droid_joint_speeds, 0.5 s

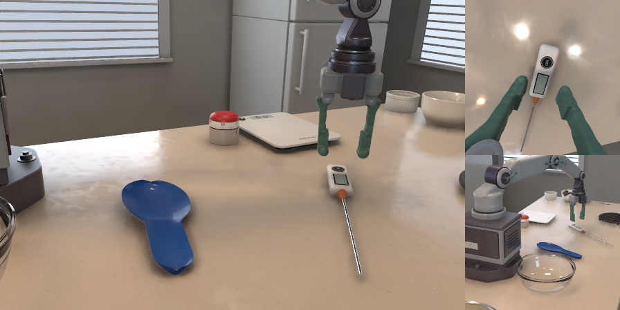R joints 20 79 39 -1 60 -73, 540 -201 70, 1 -2 -100, 80 -60 2, 45. Camera 64 -682 290, 46 82 -35, 87 -48 3

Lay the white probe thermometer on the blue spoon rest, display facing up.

[-0.01, 0.12, -0.18, 0.00, 0.06, 0.01, 0.55]
